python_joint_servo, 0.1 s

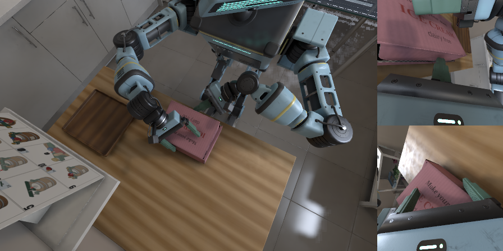R joints 127 22 -83 75 -64 64 6, 608 21 85, 2 67 -74, 70 -53 -47, 107. L joints 116 37 -73 135 -130 66 100, 474 1 98, 57 -62 -54, -25 -76 60, 0. Torso joints 295. Base. Camera 738 159 717, -28 -23 -93, -50 86 -6
right.servo_j([2.223, 0.377, -1.448, 1.315, -1.117, 1.120, 0.100])
right.gripper.move(0.107)
left.servo_j([2.027, 0.652, -1.277, 2.350, -2.276, 1.144, 1.747])
left.gripper.move(0.000)
torso.move(0.295)
base.move(0.000, 0.000, 0.000)

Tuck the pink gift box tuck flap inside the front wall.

right.servo_j([2.212, 0.376, -1.454, 1.316, -1.122, 1.115, 0.099])
left.servo_j([2.035, 0.651, -1.269, 2.385, -2.279, 1.175, 1.776])
left.gripper.move(0.001)
torso.move(0.293)
